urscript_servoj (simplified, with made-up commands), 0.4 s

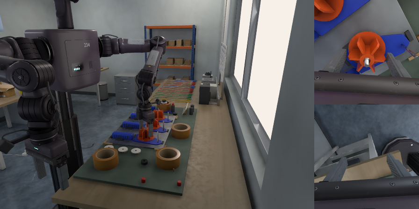R joints 115 73 -124 99 -79 5 24, 441 -424 178, 0 0 -100, -100 0 0, 84. L joints 92 37 -121 113 -62 -10 46, 382 144 63, 0 0 -100, 88 -47 0, 84. Torso joints 802. Base. Camera 920 -697 551, -46 83 -32, 88 48 -1
right: servoj([2.0141, 1.2769, -2.1725, 1.7289, -1.3767, 0.0899, 0.4231])
right: rq_move(59)
left: servoj([1.6137, 0.6387, -2.1129, 1.9761, -1.0777, -0.1694, 0.7955])
left: rq_move(59)
set_torso([0.802])
set_base([0.000, 0.000, 0.0000])

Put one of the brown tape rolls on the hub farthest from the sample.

right: servoj([2.0095, 1.2760, -2.1746, 1.7258, -1.3707, 0.0892, 0.4212])
left: servoj([1.7172, 0.6243, -2.0142, 2.0670, -1.2003, -0.0682, 0.9125])
left: rq_move(0)
set_torso([0.804])
set_base([0.000, 0.000, 0.0005])
